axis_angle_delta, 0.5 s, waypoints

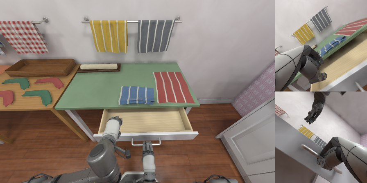R 356 -48 718, 93 0 -38, 38 0 93, 0, tips 18 44 133, 21 54 134, 4 51 134, -12 57 131. L 393 104 867, 37 0 -93, -93 1 -37, 32, tips 15 -27 134, 25 -75 136, 6 -75 135, -11 -75 132. Base. Head 0 46. Camera 136 -1 1427, 70 0 -72, 0 -100 0

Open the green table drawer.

right position: -2.0 0.2 0.3; rotation: 0.89 -0.04 -0.46 0.4; thumb: 0.4 3.2 -1.6; index: 0.0 -1.6 -0.8; middle: 0.1 -0.7 -0.4; ring: 0.0 -0.4 -0.2
left position: -0.1 0.0 0.0; rotation: -0.36 -0.93 -0.03 0.1; gripper: 3.2; thumb: 0.0 0.0 0.0; index: 0.0 0.0 0.0; middle: 0.0 0.0 0.0; ring: 0.0 0.1 0.0
base: 0.0 0.0 0.0
